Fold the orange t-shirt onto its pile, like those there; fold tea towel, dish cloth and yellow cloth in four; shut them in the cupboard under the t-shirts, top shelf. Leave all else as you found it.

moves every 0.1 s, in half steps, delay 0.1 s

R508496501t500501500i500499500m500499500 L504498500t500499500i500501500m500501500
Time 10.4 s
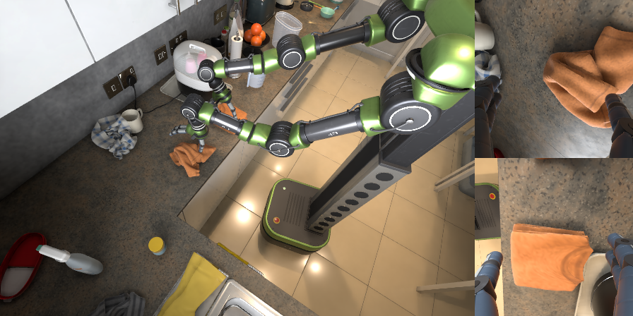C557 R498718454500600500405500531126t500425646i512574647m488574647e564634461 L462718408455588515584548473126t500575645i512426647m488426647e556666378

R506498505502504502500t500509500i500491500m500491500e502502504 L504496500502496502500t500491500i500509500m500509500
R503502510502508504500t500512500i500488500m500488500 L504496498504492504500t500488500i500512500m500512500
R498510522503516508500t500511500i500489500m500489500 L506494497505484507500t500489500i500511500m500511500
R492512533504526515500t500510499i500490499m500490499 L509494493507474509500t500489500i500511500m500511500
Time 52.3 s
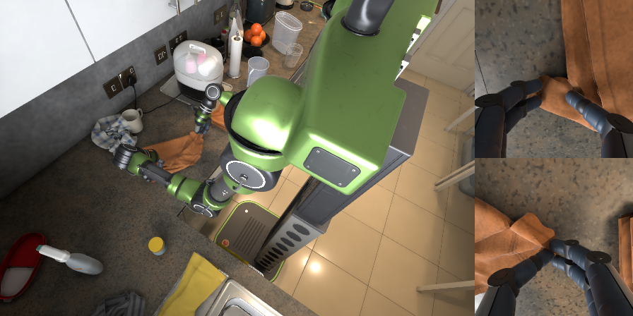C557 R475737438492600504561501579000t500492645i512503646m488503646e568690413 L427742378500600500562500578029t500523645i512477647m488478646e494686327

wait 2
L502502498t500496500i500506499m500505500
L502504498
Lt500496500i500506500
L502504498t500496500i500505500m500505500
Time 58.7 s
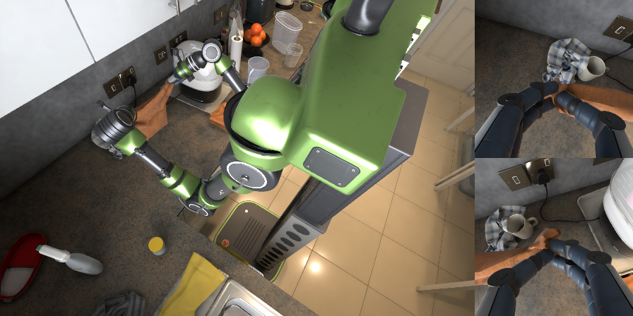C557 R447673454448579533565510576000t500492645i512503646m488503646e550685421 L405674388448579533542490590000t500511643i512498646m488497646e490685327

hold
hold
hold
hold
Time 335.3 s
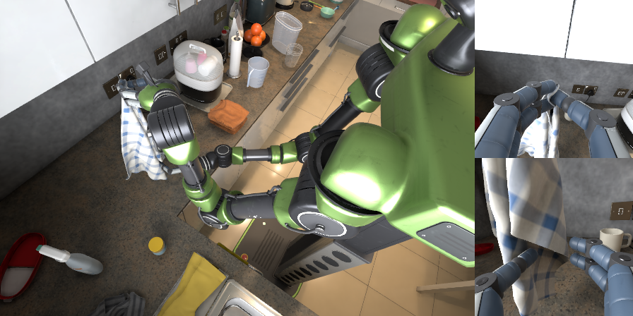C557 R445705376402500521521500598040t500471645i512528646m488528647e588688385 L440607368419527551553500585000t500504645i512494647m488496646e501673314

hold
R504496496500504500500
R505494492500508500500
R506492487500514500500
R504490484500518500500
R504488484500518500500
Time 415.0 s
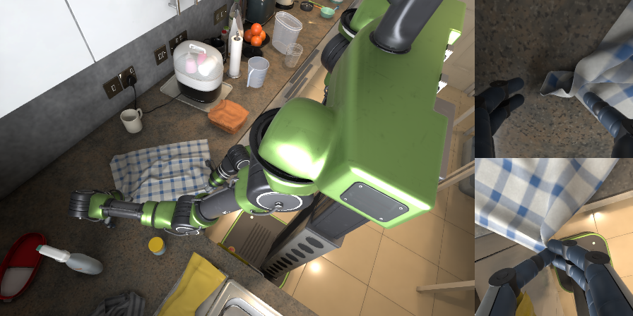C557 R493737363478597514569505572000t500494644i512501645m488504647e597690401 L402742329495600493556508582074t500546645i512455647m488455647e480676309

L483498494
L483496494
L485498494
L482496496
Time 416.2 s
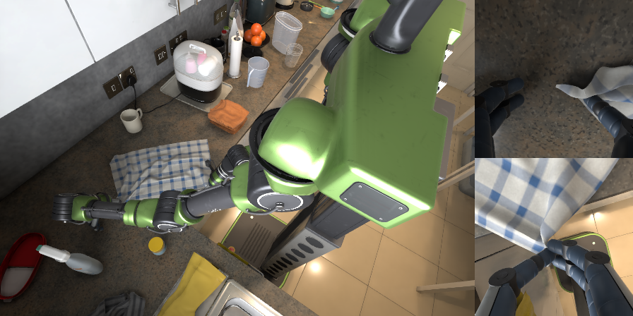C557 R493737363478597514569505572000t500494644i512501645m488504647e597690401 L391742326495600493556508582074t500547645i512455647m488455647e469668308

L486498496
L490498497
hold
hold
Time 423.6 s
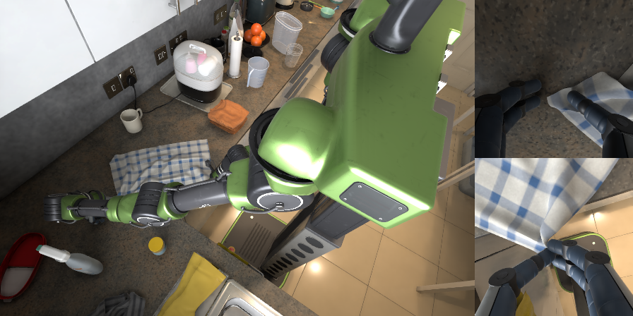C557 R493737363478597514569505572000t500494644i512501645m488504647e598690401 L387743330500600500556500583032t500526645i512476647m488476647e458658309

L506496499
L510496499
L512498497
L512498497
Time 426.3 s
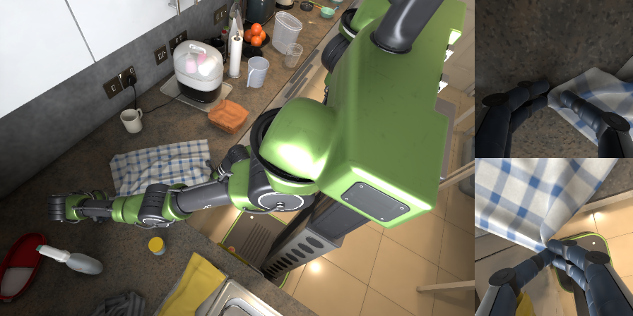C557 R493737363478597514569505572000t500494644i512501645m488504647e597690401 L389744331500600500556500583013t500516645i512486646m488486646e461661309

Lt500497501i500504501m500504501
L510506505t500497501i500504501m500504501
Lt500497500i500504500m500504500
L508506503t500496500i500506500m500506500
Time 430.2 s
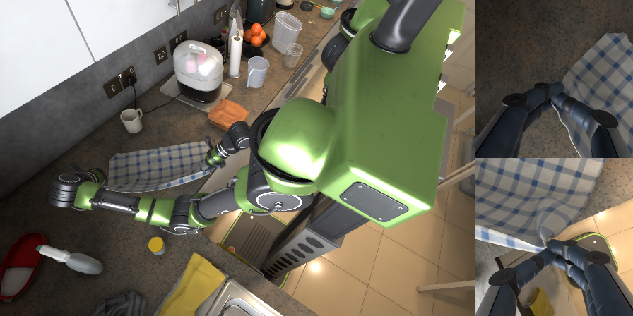C557 R490709372476596515578510562000t500494644i512501645m488504647e594690399 L386710345464590522558503582000t500505644i512504645m488496647e480676309

R496438520500510502500 L495436530514502522500
R496436520500508502500 L495436530512502521500
R496436520498508502500 L497436530512500519500
R496436520498508502500 L497434528512500519500
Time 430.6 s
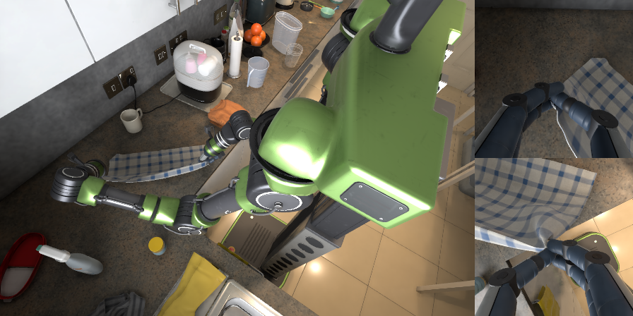C557 R489698375475596515581512558000t500494644i512501645m488504647e589690398 L384699351452583530558504581000t500505644i512504645m488496647e482678309

R496436518500508502500 L497434528510500517500
R498436518500508502500 L497434528510502517500
R498436518500508502500 L497436528510502517500
R496436518498508502500 L497434528510500517500
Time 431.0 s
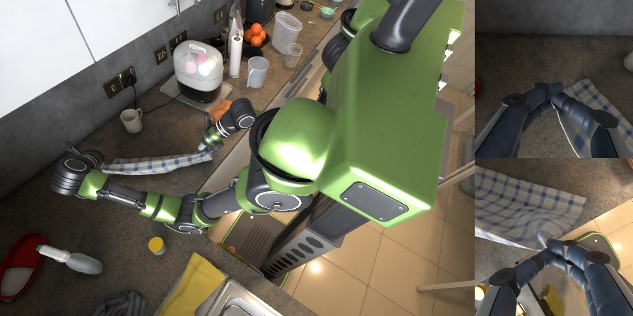C557 R487687378475595516583513554000t500494644i512501645m488504647e583690396 L383687356444575535558505581000t500505644i512504645m488496647e483678310

R496436518498508502500 L497434528510500517500
R496434518498508502500 L497434528510500517500
R496434518500508502500 L497434526510502519500
R496434518500508502500 L497434526510502519500
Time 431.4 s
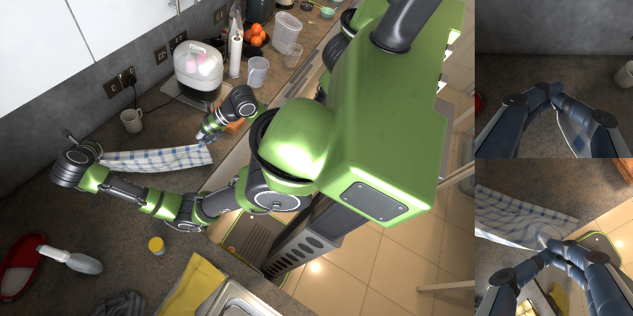C557 R486675381474595515586515549000t500494644i512501645m488504647e574689394 L382676361437567540557506582000t500505643i512504645m488496647e483677311

R498438518500508502500 L497436526510500517500
R498448516500508502500 L499446524509500513500
R501460512 L500460518507500511500
L501476510
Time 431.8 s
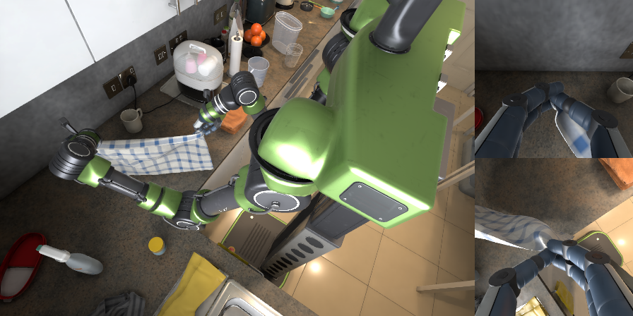C557 R485665384474595516588516545000t500494644i512501645m488504647e563687392 L380665365431558543557507582000t500505643i512504645m488495647e482677313

R504490502
hold
R502498500
hold
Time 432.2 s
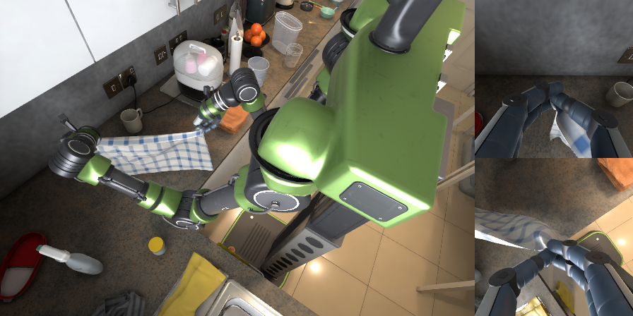C557 R485663385474595517588516545000t500494644i512501645m488504647e561686392 L380663366430556544557507582000t500504643i512504645m488495647e481677313

hold
hold
hold
hold
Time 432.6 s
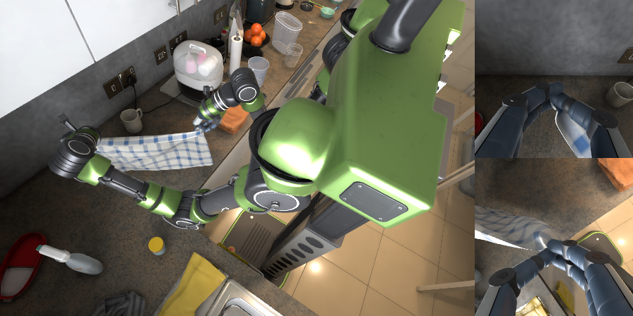C557 R485663385474595517588516545000t500494644i512501645m488504647e560686392 L380664366430556544557507582000t500504643i512504645m488495647e481677313

hold
hold
L504498500
hold
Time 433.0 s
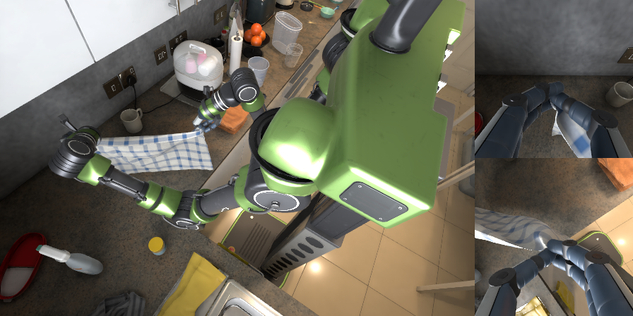C557 R485663385474595517588516545000t500494644i512501645m488504647e560686392 L380664366430556544557507582000t500504643i512504645m488495647e481677313

hold
hold
hold
hold
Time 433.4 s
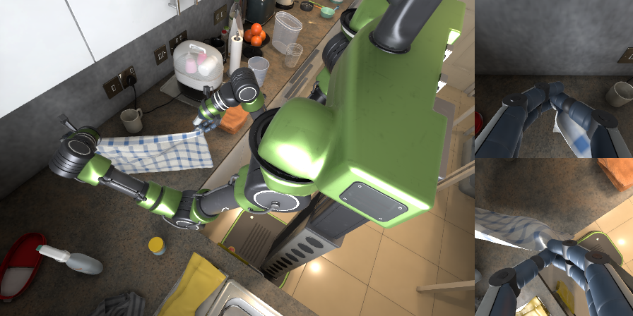C557 R485663385474595517588516545000t500494644i512501645m488504647e560686392 L380664366430556544557507582000t500504643i512504645m488495647e481677313

hold
hold
hold
hold
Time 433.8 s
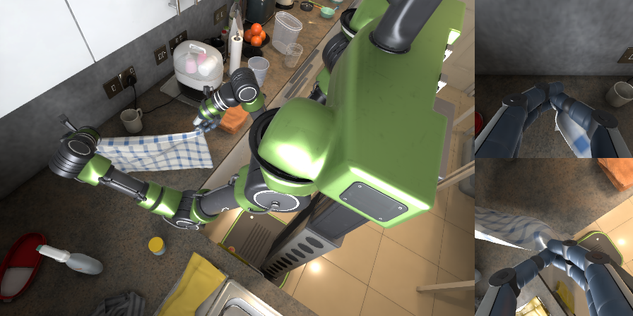C557 R485663385474595517588516545000t500494644i512501645m488504647e560686392 L380664366430556544557507582000t500504643i512504645m488495647e481677313

hold
hold
hold
hold
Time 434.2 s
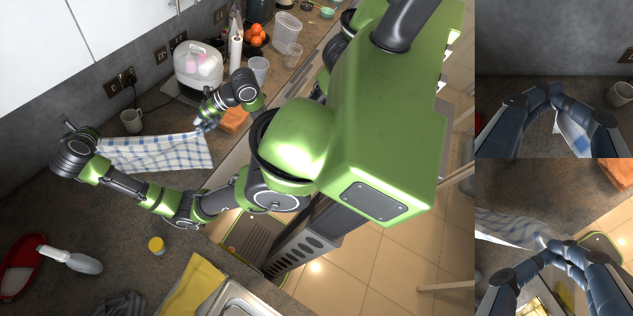C557 R485663385474595517588516545000t500494644i512501645m488504647e560686392 L380664366430556544557507582000t500504643i512504645m488495647e481677313

hold
hold
hold
hold
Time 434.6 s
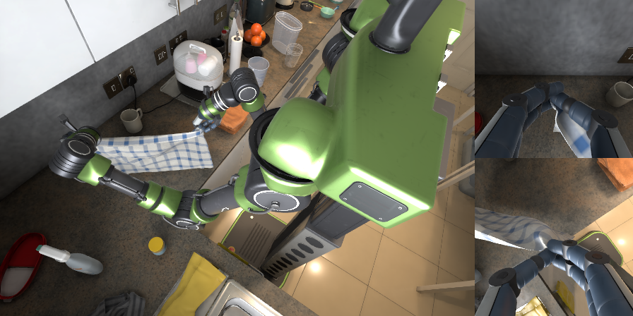C557 R485663385474595517588516545000t500494644i512501645m488504647e560686392 L380664366430556544557507582000t500504643i512504645m488495647e481677313

hold
hold
hold
hold
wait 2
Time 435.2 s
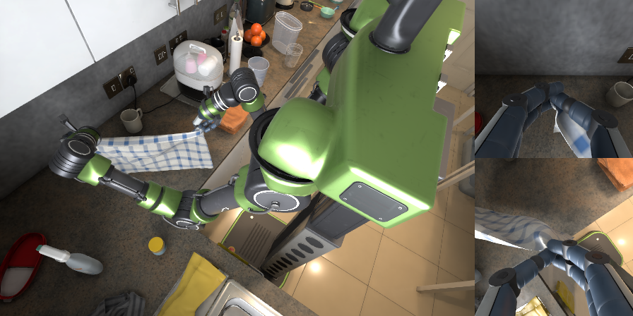C557 R485663385474595517588516545000t500494644i512501645m488504647e560686392 L380664366430556544557507582000t500504643i512504645m488495647e481677313

hold
R503504508498500500500 L503504508
R502510516 L500510516
R501522530 L497520530498500498500
R500530538498500498500 L496526540
R499534544 L493532546498500498500
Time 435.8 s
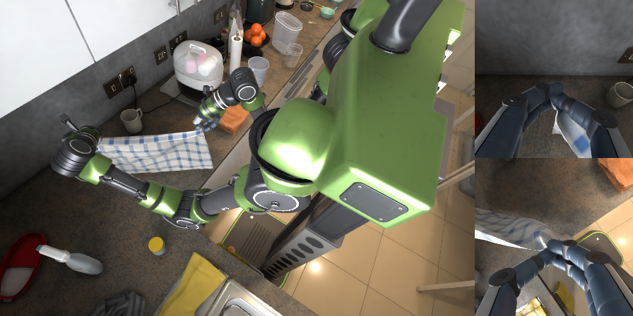C557 R484665387474595516588516545000t500494644i512501645m488504647e562686393 L380666368430556544557507582000t500504643i512504645m488495647e482677314

R497534546496500498500 L493534546498500498500
R497536546 L493534546498502496500
R495536544498502498500 L495534544
R497538544498502498500 L495536544498500498500
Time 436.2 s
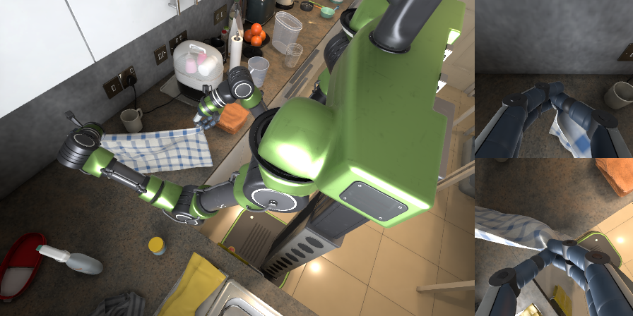C557 R483672395476596514588515545000t500494644i512501645m488504647e567688396 L378672376431558543557507582000t500504643i512504645m488495647e481676317

R497536544498502498500 L495536544498500498500
R497538544498502498500 L495536544496500498500
R495538544498502496500 L497536544496500496500
R495538544496502496500 L497536544
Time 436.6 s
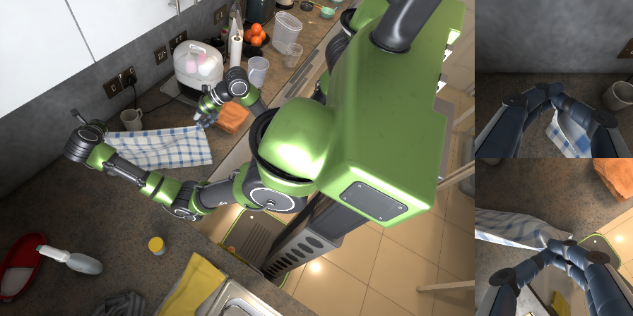C557 R482678403478597513589514544000t500494644i512501645m488504647e571689398 L376679384433560543558507581000t500505643i512504645m488495647e480675320

R495536544 L495536544498500496500
R495538544498502498500 L495536544
R495538544498504498500 L495536544498500498500
R495538544 L497536544498500498500
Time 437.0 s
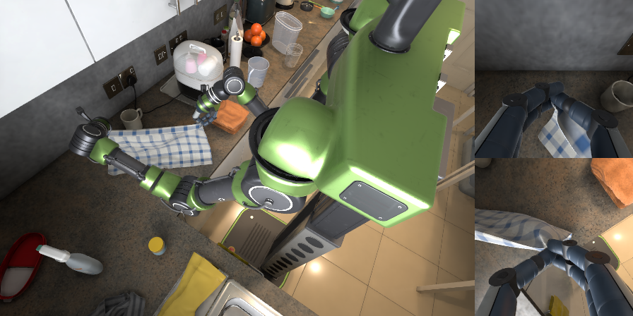C557 R481685411480597512590513542000t500494644i512501645m488504647e573689400 L375686392434562542558507581000t500505643i512504645m488495647e479673324

R495538544498502498500 L495534544498500498500
R495536544498502498500 L495534544498500498500
R495536544498502498500 L495536544498500498500
R495536544 L495534544498500498500
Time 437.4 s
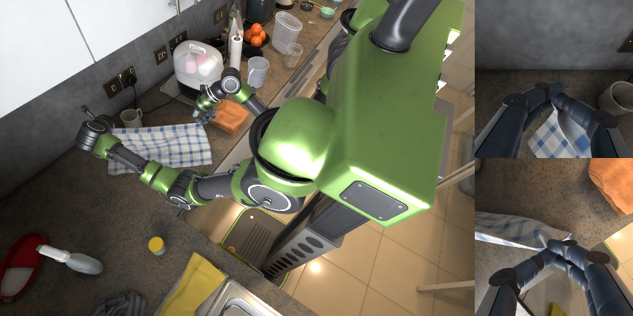C557 R480693419482598511590512541000t500494644i512501645m488504647e574689401 L374693400435564541558507581000t500505643i512504645m488495647e477671327

R495536544498502500500 L495534544
R495536546498502500500 L497534544498500498500
R495536546498504498500 L497534546
R495536546 L495534544
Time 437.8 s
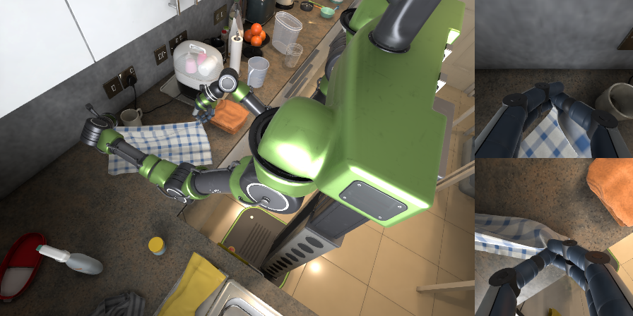C557 R478699427483598509591512540000t500494644i512501645m488504647e575689402 L372699408436565540558507581000t500505643i512504645m488495647e475668332

R495536542 L495534544500500498500
R496536538500502500500 L496536538498500498500
R497536530 L497536530498500498500
R500538514498502498500 L501536512498500498500
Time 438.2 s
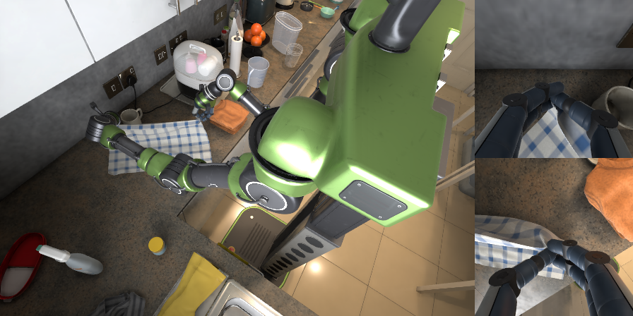C557 R477706435484598509592511538000t500494644i512501645m488504647e574689403 L371706416437566540558506581000t500505643i512504645m488495647e471663337

R503540494 L505538494496500496500
R507538475498502498500 L507534475497500494500
R509534459 L508532461497500494500
R509530451498502498500 L511530451495500491500
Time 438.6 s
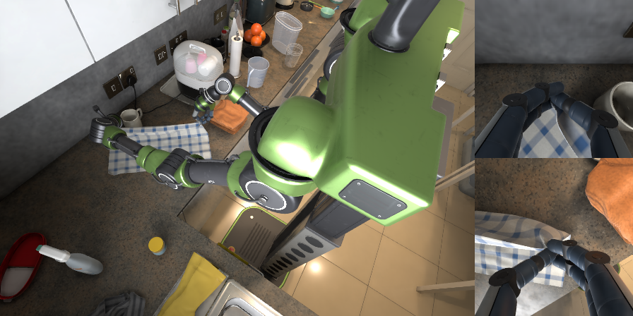C557 R477713435486599508592510537000t500494644i512501645m488504647e575689403 L371713417438569539558507581000t500505643i512504645m488495647e469660338

R510528449 L510528449495500491500
R509528451498502498500 L510528449495500491500
R509530451498502498500 L510530449495500491500
R509530451498502498500 L509528451493500491500
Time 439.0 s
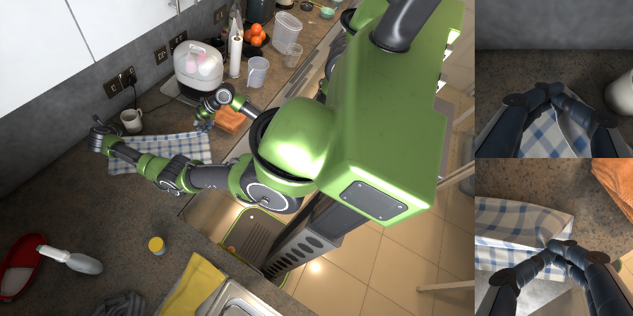C557 R478719426487599508593509536000t500494644i512501645m488504647e580690400 L372719408442573537558506581000t500505643i512504645m488495647e470663334

R512530449498502498500 L510526449493500491500
R512528449496502498500 L511528451493500489500
R512528449 L512528449493500489500
R509528451498502498500 L509528451493500489500
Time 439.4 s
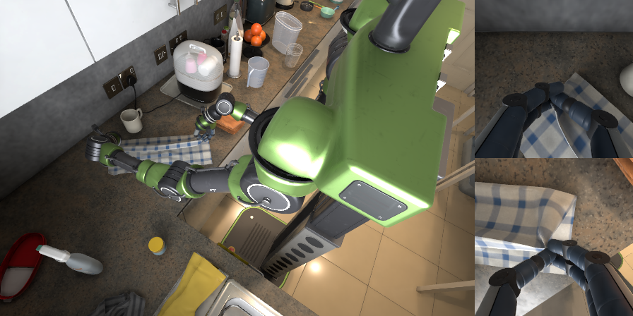C557 R480724417489599507593508535000t500494644i512501645m488504647e584690398 L374724399446577534559506581000t500505643i512504645m488496647e471665330

R509530451498502498500 L509526453493500491500
R508524461 L508522461495500491500
R507518471498500500500 L507516471495500493500
R506510483498500500500 L506508483
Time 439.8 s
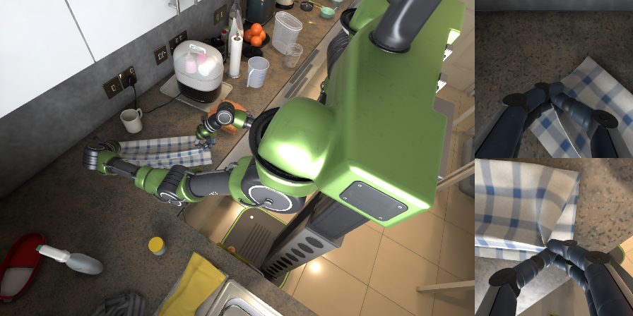C557 R481729409490599506594507534000t500494644i512501645m488504647e587690397 L375730391451582531559505580000t500505643i512504645m488496647e471666327

hold
hold
hold
hold
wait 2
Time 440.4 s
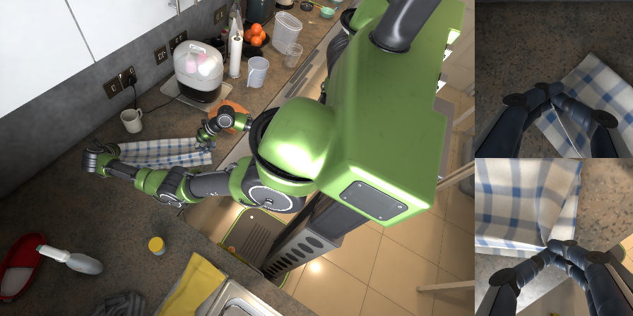C557 R481731407491599505594507534000t500494644i512501645m488504647e588690397 L376731389453583530559505580000t500505643i512504645m488496647e471666327

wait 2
R504502496500502498500 L502502496
R505506492 L503504490500500498500
R508510485498502496500 L506510485498500496500
R508514479496504496500 L506514479497500494500
R511518477497504494500 L509518477495500493500
